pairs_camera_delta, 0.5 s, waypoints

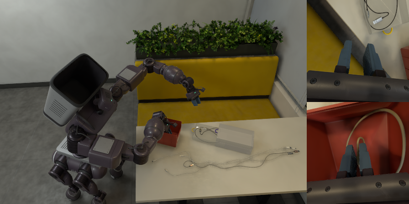R 112 232 1676, 44 76 48, -32 63 -71, 10. L 326 9 1736, 42 88 22, -72 47 -51, 25. Camera 1329, -3 -75 -66

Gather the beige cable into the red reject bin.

R: grip=+18 | L: position x=+0 y=+0 z=+0
